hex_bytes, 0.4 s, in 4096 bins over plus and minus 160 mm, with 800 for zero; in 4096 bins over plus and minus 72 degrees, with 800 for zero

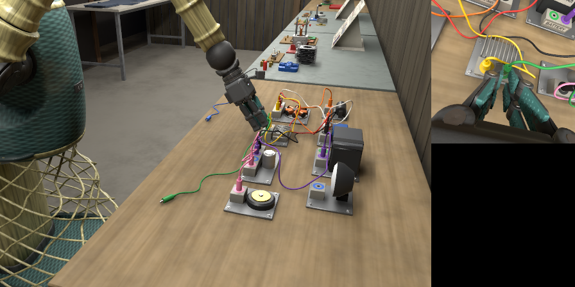R 136 447 1057, 52 83 -20, -32 -2 -95, 12. Base. Camera 501, 0 44 90, 100 0 0

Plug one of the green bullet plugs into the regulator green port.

7D27FD859800800800FFF800800800
